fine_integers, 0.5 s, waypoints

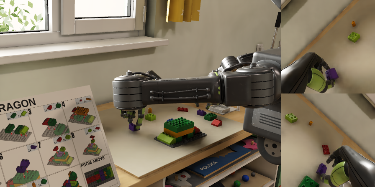R 498 -233 56, -1 0 -100, 100 8 -1, 20, tips 15 22 124, 15 71 126, 7 44 74, -10 40 66, -21 39 59. L 534 153 43, 1 0 -100, -99 15 -1, 15, tips 15 -26 125, 15 -68 125, 6 -44 67, -10 -41 59, -21 -40 54. Base. Camera -398 1085 558, 67 -69 -28, -70 -71 6
49794,-23273,5551,-21268,-23013,56,2030,1544,2202,12449,1543,7087,12569,653,4377,7428,-995,3984,6574,-2145,3872,5950,53360,15280,4260,-20481,23758,-67,1468,1536,-2597,12453,1508,-6757,12540,638,-4373,6680,-970,-4076,5892,-2137,-3997,5368,0,0,0

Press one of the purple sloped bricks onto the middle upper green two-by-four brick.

49787,-23276,5552,-21264,-23009,62,1986,1552,2204,12453,1536,7112,12571,651,4376,7436,-999,3989,6533,-2121,3873,5951,48780,11707,8831,-13133,28453,-106,29,1629,-3858,12161,1695,-5564,12246,640,-4473,6266,-973,-4144,5653,-2139,-4106,5151,0,-6,0
